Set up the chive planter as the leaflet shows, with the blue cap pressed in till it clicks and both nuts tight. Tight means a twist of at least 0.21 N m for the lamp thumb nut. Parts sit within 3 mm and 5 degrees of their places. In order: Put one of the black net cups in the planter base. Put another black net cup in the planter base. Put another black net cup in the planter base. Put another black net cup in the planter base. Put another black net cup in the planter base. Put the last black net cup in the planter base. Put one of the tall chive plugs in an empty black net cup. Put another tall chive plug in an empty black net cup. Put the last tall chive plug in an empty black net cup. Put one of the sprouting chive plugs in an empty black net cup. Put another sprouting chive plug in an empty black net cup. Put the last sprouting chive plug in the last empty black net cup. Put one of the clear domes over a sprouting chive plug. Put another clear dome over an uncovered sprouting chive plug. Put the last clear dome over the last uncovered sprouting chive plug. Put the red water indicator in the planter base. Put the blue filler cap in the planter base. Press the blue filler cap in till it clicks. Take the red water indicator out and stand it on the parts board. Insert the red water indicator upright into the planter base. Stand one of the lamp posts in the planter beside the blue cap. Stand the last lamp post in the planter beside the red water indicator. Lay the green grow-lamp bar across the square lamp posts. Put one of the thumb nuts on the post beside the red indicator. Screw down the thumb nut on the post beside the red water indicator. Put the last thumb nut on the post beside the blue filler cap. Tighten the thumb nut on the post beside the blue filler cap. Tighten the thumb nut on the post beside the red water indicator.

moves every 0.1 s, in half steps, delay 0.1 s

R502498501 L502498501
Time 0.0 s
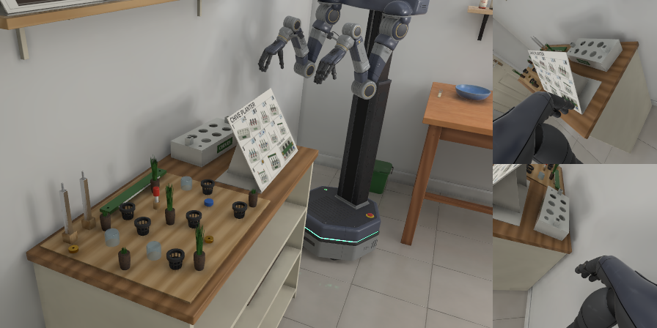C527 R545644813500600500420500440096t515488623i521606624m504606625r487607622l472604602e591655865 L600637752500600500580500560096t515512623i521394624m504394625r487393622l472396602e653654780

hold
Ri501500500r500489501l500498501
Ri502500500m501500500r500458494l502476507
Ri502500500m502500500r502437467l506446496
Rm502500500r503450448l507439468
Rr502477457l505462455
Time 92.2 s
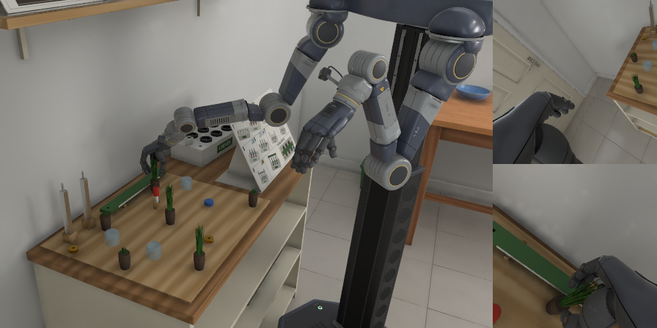C527 R433685601500600500408500538032t515523624i523571626m506571625r490540566l478539560e534626611 L548612487500600500581500558096t515512623i521394624m504394625r487393622l472396602e602628514

Rt500504500i500494500m500495500
Rt500504500i500494500m500495500
Ri500494500m500495500
Rt500503500i500494500m500495500
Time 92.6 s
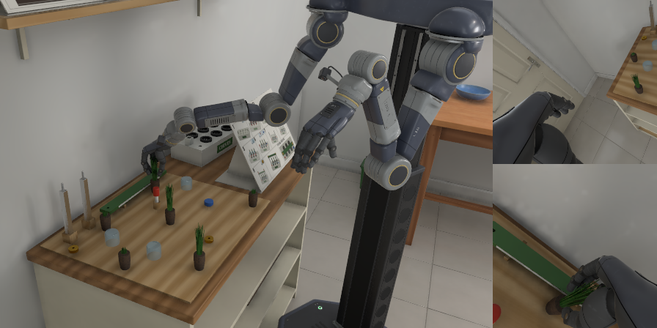C527 R433685601500600500408500538020t516529624i524563626m506564625r490540566l478539560e534626611 L548612487500600500581500558096t515512623i521394624m504394625r487393622l472396602e602628514

Rt499503500i500494500m501495500
Rt499504500i500494500m501495500
Rt500499500i500499499m500495500
Ri500500499m500495500
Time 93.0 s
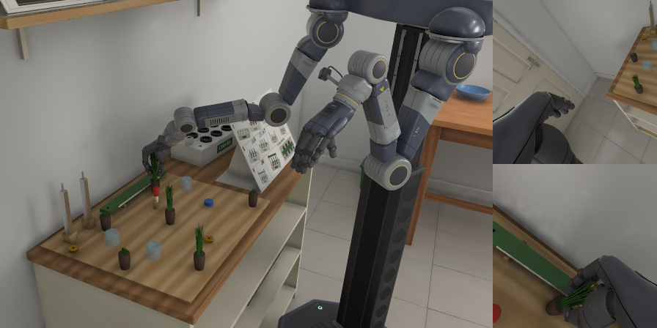C527 R433685601500600500408500538014t515529625i524558626m507559626r490540566l478539560e534626611 L548612487500600500581500558096t515512623i521394624m504394625r487393622l472396602e602628514

Rt501505499i499496499m500499499l501500499
Rt500509498i499495499r500500497l501500497
R503496500t500507498
R503484500t500506499r500500497
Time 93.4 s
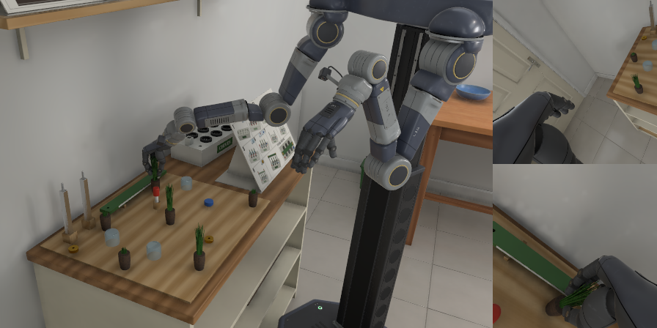C527 R433685601500600500408500538013t515530624i524558626m507559625r490540563l479539557e534626611 L548612487500600500581500558096t515512623i521394624m504394625r487393622l472396602e602629514

R503470502t501505499r500501498l500501498
R504458518500506500500
R503450537500512500500
R505450562500518500500
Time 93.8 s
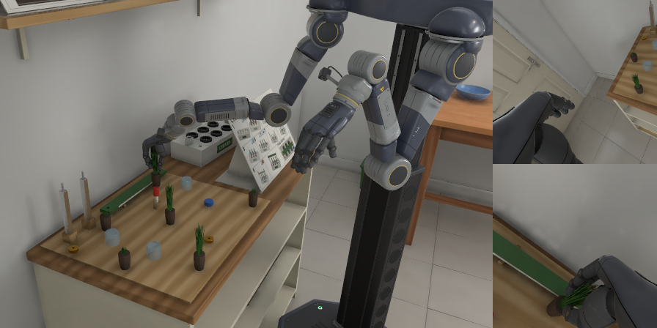C527 R433677605500600500410500543013t515530624i524557626m507559625r490541562l479540555e535627612 L548612487500600500581500558096t515512623i521394624m504394625r487393622l472396602e602628514

R505454582500520500500
R507462593500522500500
R509468597500522500500
R512474597500522500500
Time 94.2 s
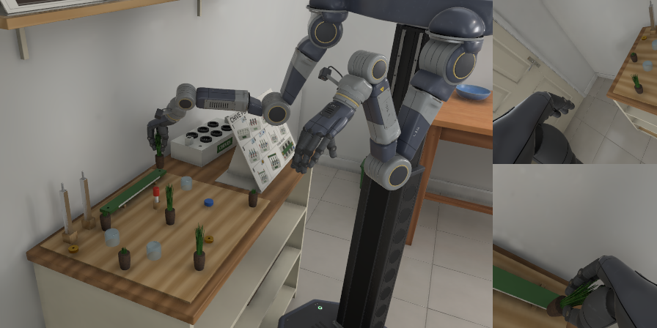C527 R434668624500600500418500557013t515530624i524557626m507559625r490541561l479540555e535627615 L548612487500600500581500558096t515512623i521394624m504394625r487393622l472396602e602628514

R514478598501522498500
R515478596503522500500e493494524
R519480597502522501500
R524484598500522500500
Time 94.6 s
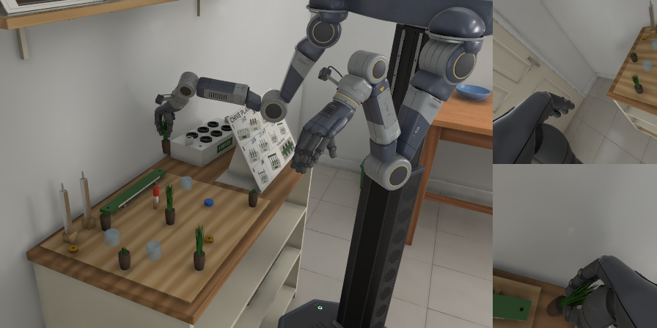C527 R437664646500600500429500570013t515530624i524557626m507559625r490541561l479540555e534626620 L548612487500600500581500558096t515512623i521394624m504394625r487393622l472396602e602629514

R527486597500522500500
R529486597500522500500
R533488595500522500500
R537488593502522501500
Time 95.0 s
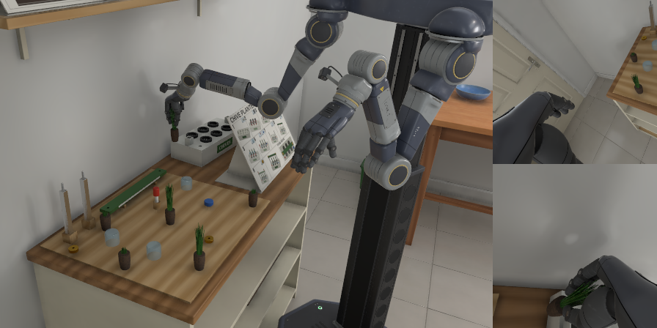C527 R443661668500600499442500581013t515530624i524557626m507559625r490541561l479540555e533625624 L548612487500600500581500558096t515512623i521394624m504394625r487393622l472396602e602629514

R540490592502522501500
R546492591500522500500
R548492591500522500500
R551492587501522498500
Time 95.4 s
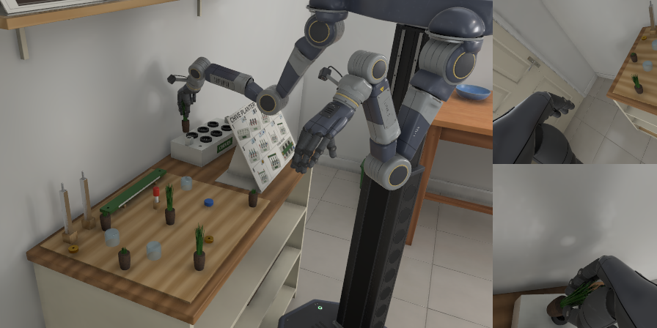C527 R452660689500600499456500590013t515530624i524557626m507559625r490541561l479540555e533623629 L548612487500600500581500558096t515512623i521394624m504394625r487393622l472396602e602629514

R552494586503522500500
R556496584502522501500e505492531
R559496583500522500500
R559498583500522500500
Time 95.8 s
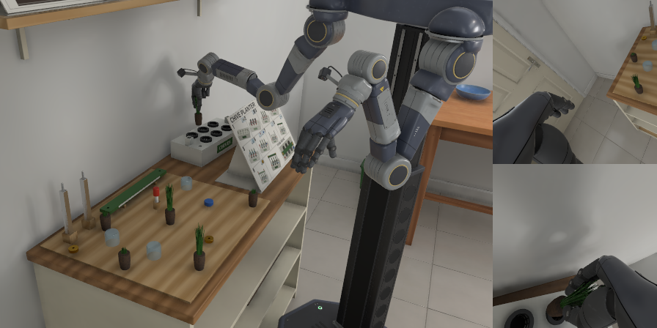C527 R464659708500600500472500596013t515530624i524557626m507559625r490541561l479540555e533621635 L548612487500600500581500558096t515512623i521394624m504394625r487393622l472396602e602628514

R558502580502520501500
R550508567502518501500
R540512551500514500500
R523508526500508500500
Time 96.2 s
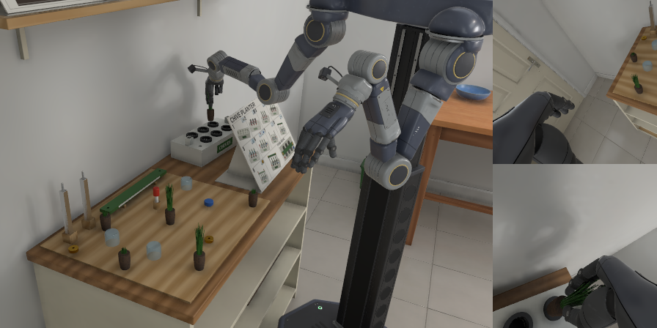C527 R474662723500600500485500599013t515530624i524557626m507559625r490541561l479540555e534619641 L548612487500600500581500558096t515512623i521394624m504394625r487393622l472396602e602628514

R510500507
hold
Rr500500499l500500499
hold
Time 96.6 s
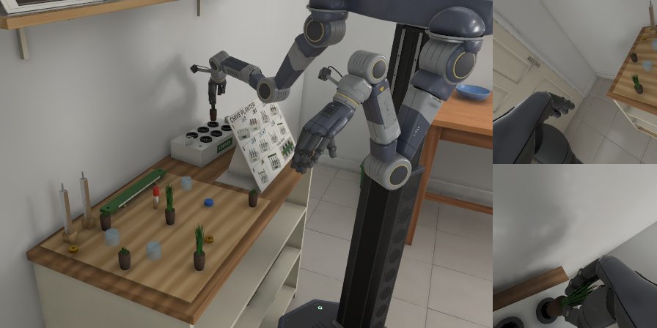C527 R475662724500600500486500599013t515530624i524557626m507559625r490541561l479540555e534619641 L548612487500600500581500558096t515512623i521394624m504394625r487393622l472396602e602628514

hold
R503516502
R503534502
R504542501
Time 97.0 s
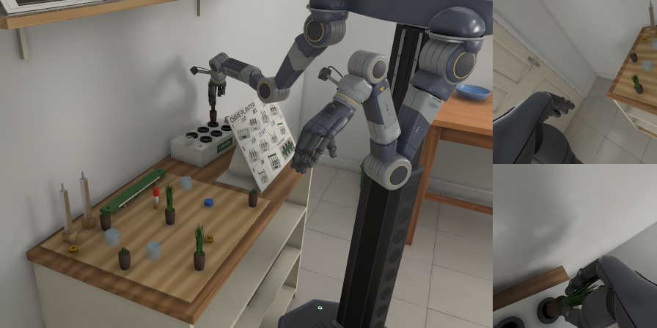C527 R475666724500600500486500599013t515530624i524557626m507559625r490541561l479540555e534619641 L548612487500600500581500558096t515512623i521394624m504394625r487393622l472396602e602628514

R504542498
R504536498
R503526500
R503512500
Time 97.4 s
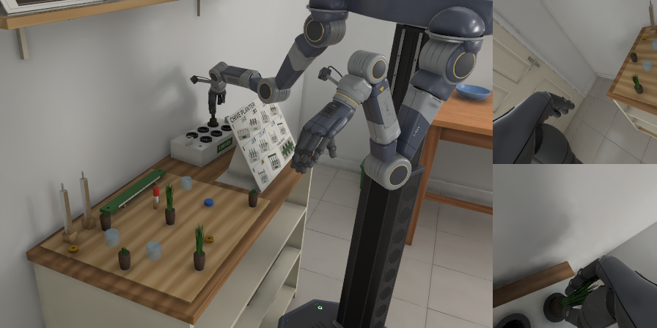C527 R475674724500600500486500599013t515530624i524557626m507559625r490541561l479540555e534619641 L548612487500600500581500558096t515512623i521394624m504394625r487393622l472396602e602628514

hold
R503498500
hold
Rt501504499
Rt500501500i500499500m500499500
R503496500t500499500i500501500m500501500
R503494500t500498500i500502500m500503500
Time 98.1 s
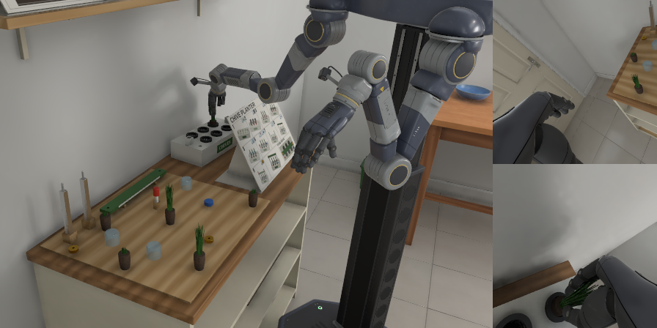C527 R475675724500600500486500599014t515529624i524558626m507559625r490541561l479540555e534619641 L548612487500600500581500558096t515512623i521394624m504394625r487393622l472396602e602628514

R503490500t500497500i500503500m500504500
R503476500t500496500i500505500m500505500
R504456498t500493500i500512500m500510500r500500502l500500502
R504430498t501496500r500499503
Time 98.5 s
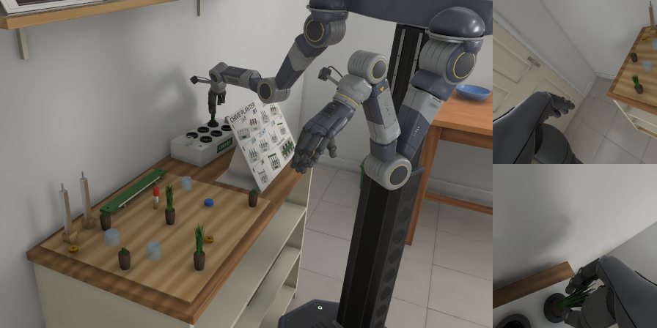C527 R475671724500600500486500599023t514526625i524562626m507564625r490541561l479540555e534619641 L548612487500600500581500558096t515512623i521394624m504394625r487393622l472396602e602628514

R503416495
R500430473500496500500r500500502l500500502
R495454445500490500500r500500502
R493472419500484500500
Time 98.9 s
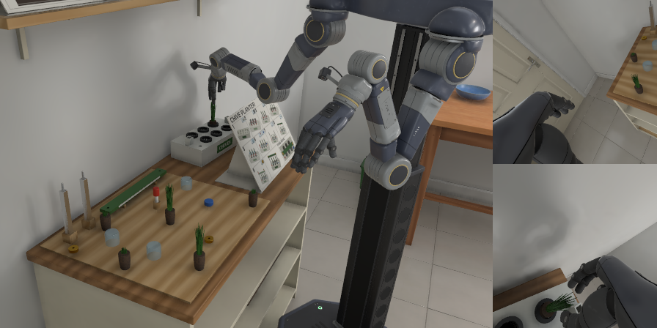C527 R475656720500600500484499599034t515522624i524571626m507571625r491540564l478540557e535621638 L548612487500600500581500558096t515512623i521394624m504394625r487393622l472396602e602628514

R489480404498482499500r500500502l500499501
R488486399498482499500l501499502
R490492397500482500500e531524463
R490496397500482500500
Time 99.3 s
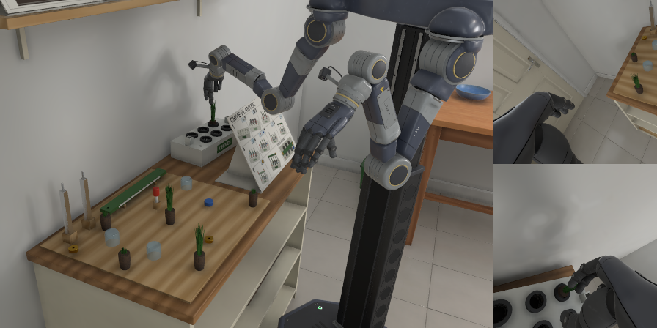C527 R472652699500600501471499596034t515522624i524572626m507571625r491540566l479539559e541627628 L548612487500600500581500558096t515512623i521394624m504394625r487393622l472396602e602628514

R490498397498482499500
R490500397498484499500
R490500397497484500500
R490498397499482502500
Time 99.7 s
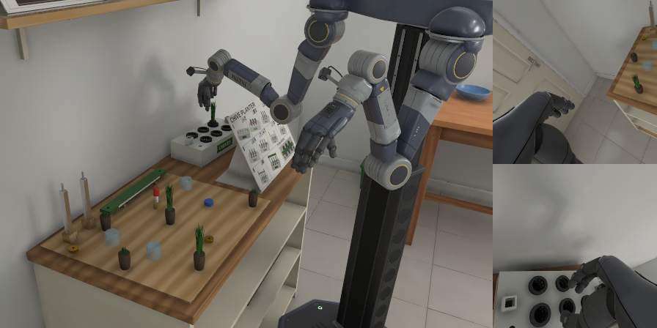C527 R469651676500600501459499591034t515522624i524572626m507571625r491540566l479539560e547631620 L548612487500600500581500558096t515512623i521394624m504394625r487393622l472396602e602628514

R490498397500482500500
R488498399498482499500
R488500399498482499500
R488500399500482500500
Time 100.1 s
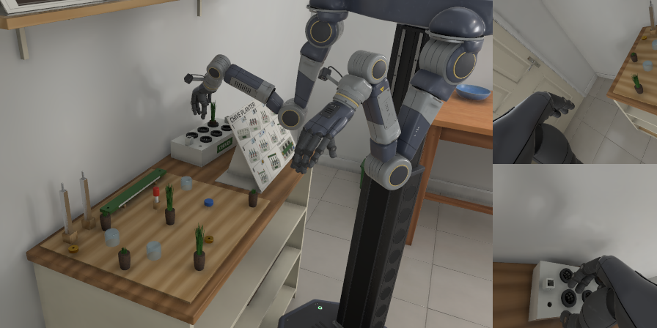C527 R466651653500600500447500585034t515522624i524572626m507571625r491540566l479539560e552632616 L548612487500600500581500558096t515512623i521394624m504394625r487393622l472396602e602628514

R490498397500482500500
R490498397500482500500
R488500399498484499500
R488500399497484500500
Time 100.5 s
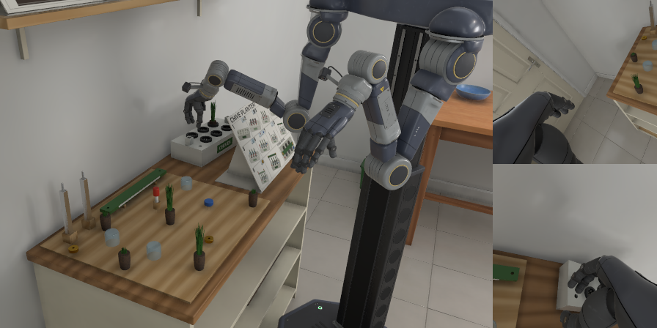C527 R463652630500600501436499577034t515522624i524572626m507571625r491540566l479539560e552633613 L548612487500600500581500558096t515512623i521394624m504394625r487393622l472396602e602628514

R488502399499482502500
R488504399500482500500
R488504399500482500500e473494496
R488506399498482499500
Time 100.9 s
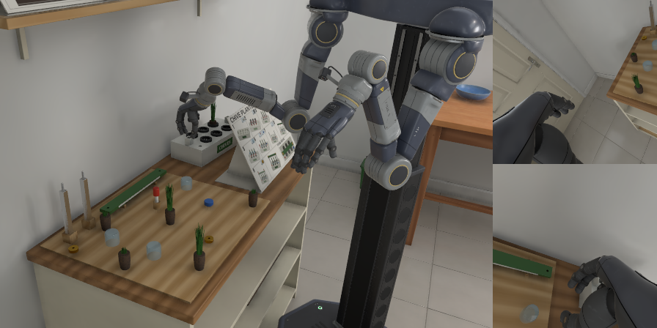C527 R460652608500600501426499567034t515522624i524572626m507571625r491540566l479539560e549632612 L548612487500600500581500558096t515512623i521394624m504394625r487393622l472396602e602628514

R490508400498482499500
R490510400499482502500
R490512400499482502500
R488514399500482500500
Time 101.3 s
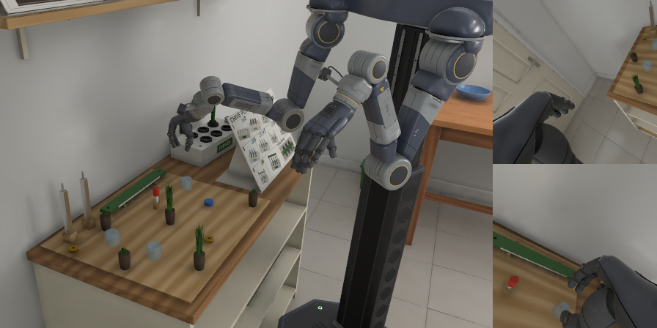C527 R457655585500600501418499557034t515522624i524572626m507571625r491540566l479539560e542630608 L548612487500600500581500558096t515512623i521394624m504394625r487393622l472396602e602628514

R489518401500482500500
R491524403497482500500
R490530407497484500500
R492536425500486500500
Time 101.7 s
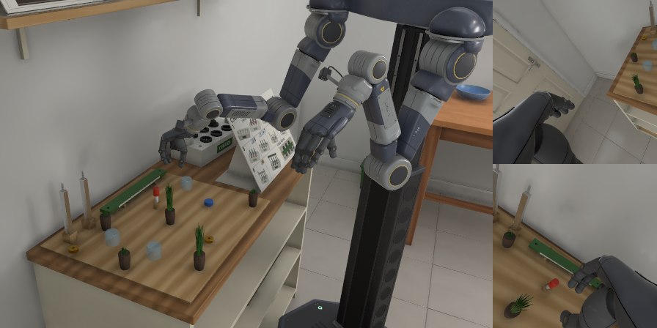C527 R454660563500600500411500545034t515522624i524572626m507571625r491540566l479539560e535626602 L548612487500600500581500558096t515512623i521394624m504394625r487393622l472396602e602628514

R495540448500488500500
R499526474499492502500
R502506494
hold
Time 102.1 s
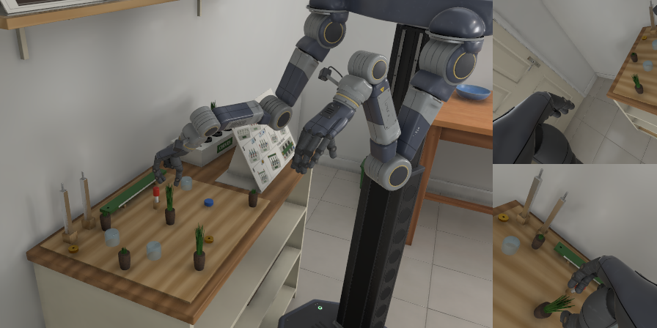C527 R453667553500600501408500538034t515522624i524572626m507571625r491540566l479539560e533625599 L548612487500600500581500558096t515512623i521394624m504394625r487393622l472396602e602628514

hold
R502516504
R504534505
R502542504
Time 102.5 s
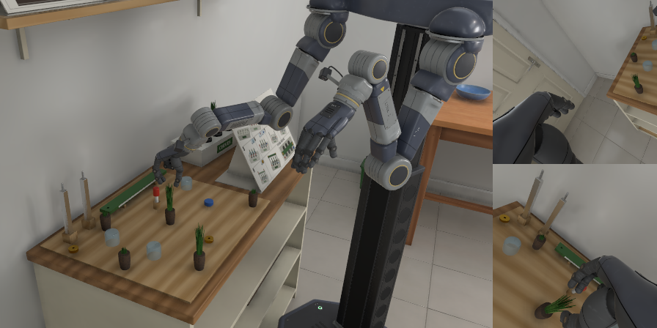C527 R453669553500600500408500538034t515522624i524572626m507571625r491540566l479539560e534626600 L549612487500600500581500558096t515512623i521394624m504394625r487393622l472396602e602628514

R502544501
R503544502
R503542502
R503538502
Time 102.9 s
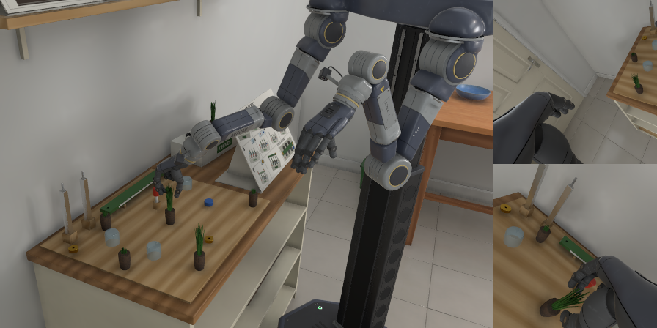C527 R453679554500600500408500538034t515522624i524572626m507571625r491540566l479539560e535626599 L548612487500600500581500558096t515512623i521394624m504394625r487393622l472396602e602628514

R502530501
R502516501
hold
hold
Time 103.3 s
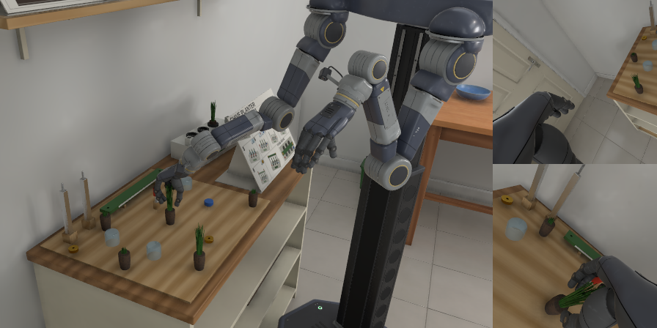C527 R453685554500600500408499538034t515522624i524572626m507571625r491540566l479539560e535626599 L548612487500600500581500558096t515512623i521394624m504394625r487393622l472396602e602628514

hold
Rt500505500i500493500m500495500
hold
Rt500505500i500493499m500495500
Rt500505500i500493499m500495500
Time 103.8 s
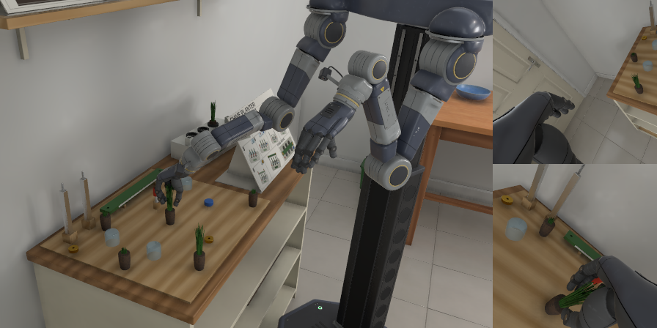C527 R453685554500600500408500538024t515527625i524565626m507566625r491540566l479539560e535626599 L548612487500600500581500558096t515512623i521394624m504394625r487393622l472396602e602628514

Rt500504500i500494500m500495500
Rt500504500m500495500
Rt500505500i500495500m500495500
Rt499500500i500499500m500495500
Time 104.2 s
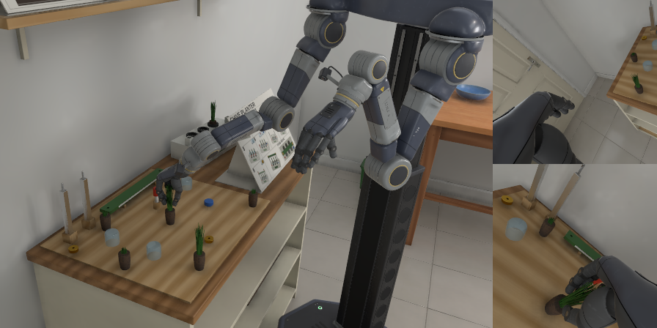C527 R453685554500600500408499538014t515531625i524560626m507560625r491540566l479539560e535626599 L548612487500600500581500558096t515512623i521394624m504394625r487393622l472396602e602628514

Rm500495500
Ri499500499m500497500
Rt501508498i499496499m499499499r499500499l500500499
Rt501510498i499495499r499500497l500500497
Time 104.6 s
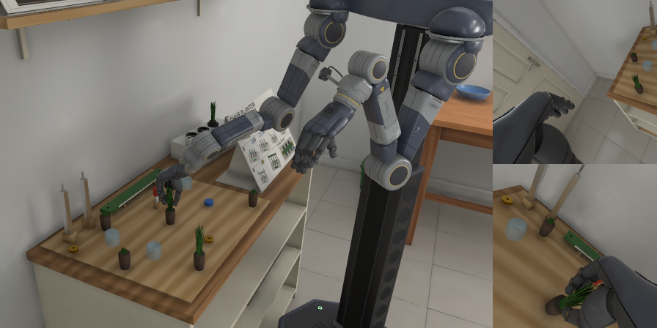C527 R453685554500600500408499538014t515530625i524559625m507557626r490540566l479539560e535626599 L548612487500600500581500558096t515512623i521394624m504394625r487393622l472396602e602628514

R503492500t501508498i500496499r500500497e492498504
R503478500r500500497l500500497
R499462512t501506499i499495499r500501498
R499448526500498500500r500501498l500501498
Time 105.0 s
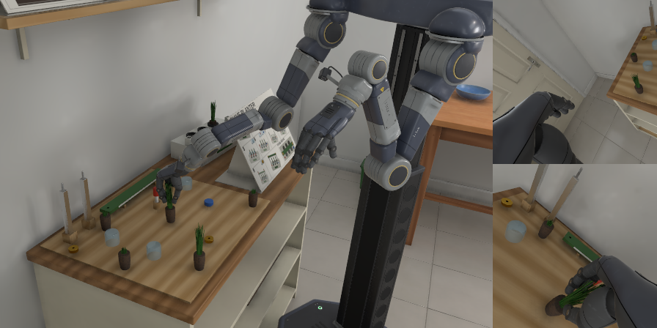C527 R453681554499600500408499538012t515532624i524559626m506558625r490540562l479539556e534626600 L548612487500600500581500558096t515512623i521394624m504394625r487393622l472396602e602629514

R495444548500496500500
R491446572500496500500
R488454590500496500500i499495498m500498499r500500499
R489462595500494500500t501507498r500501499
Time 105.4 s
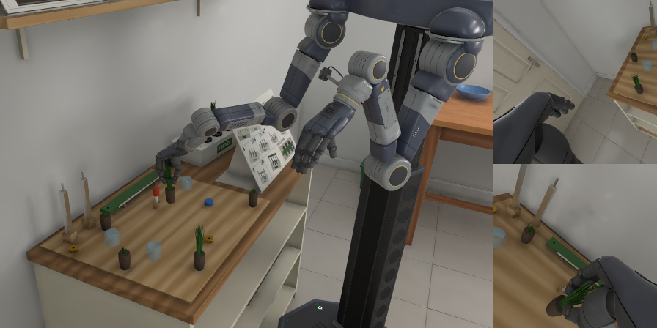C527 R451669569499600500406499535012t515532625i524559626m506558625r490541561l478540555e539629607 L549612487500600500581500558096t515512623i521394624m504394625r487393622l472396602e602629514

R489468598r500501498l500500499
R489472598500496500500i499495498
R491476599500494500500
R493478600
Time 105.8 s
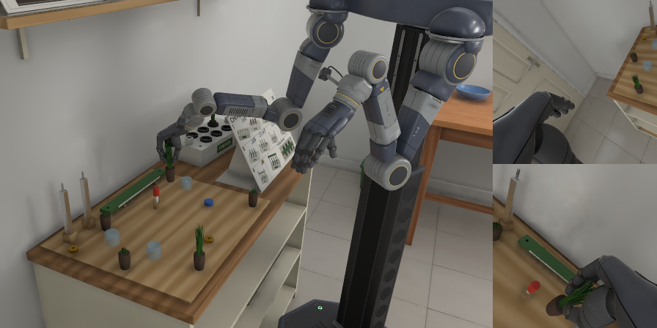C527 R448663591500600500405500531012t515532625i524559626m506558625r490542559l478540554e544631612 L548612487500600500581500558096t515512623i521394624m504394625r487393622l472396602e602629514

R496480600500496500500
R497482601500496500500
R500484600502496501500
R503486600502494501500e504498522
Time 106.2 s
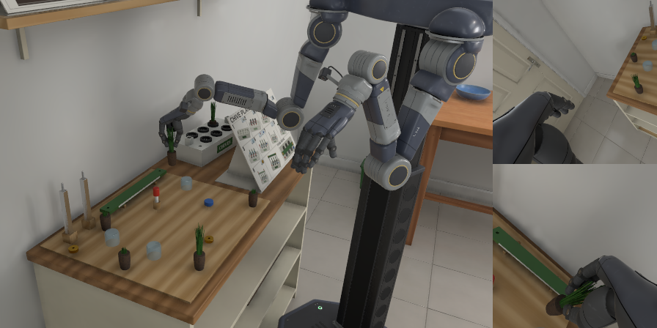C527 R447659613500600500404500528012t515532625i524559626m506558625r490542559l478540554e547631616 L548612487500600500581500558096t515512623i521394624m504394625r487393622l472396602e602629514

R506488602
R509488602500496500500
R512490601500496500500
R514490601500496500500
